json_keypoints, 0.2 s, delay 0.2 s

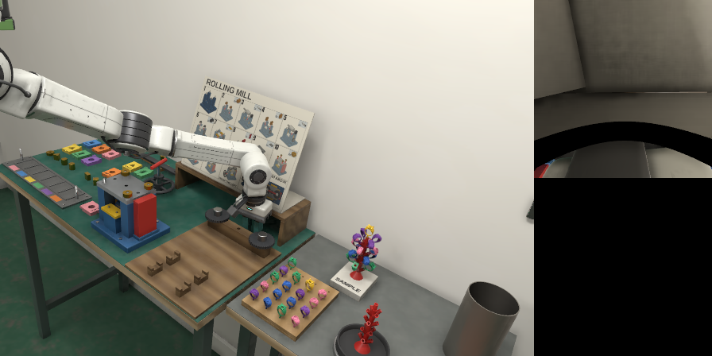R 931 -147 24, 12 4 -99, 30 -95 0, 24. Base. Camera 179 -851 741, 66 59 -46, 71 -70 12
{"arm": {"points": [916.7, -151.4, 142.8, 924.7, -126.0, 23.8, 938.0, -167.8, 23.8]}, "base": [0.0, 0.0, 0.000]}

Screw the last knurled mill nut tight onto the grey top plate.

{"arm": {"points": [916.5, -152.4, 161.3, 928.2, -138.3, 42.3, 934.4, -157.4, 42.4]}}
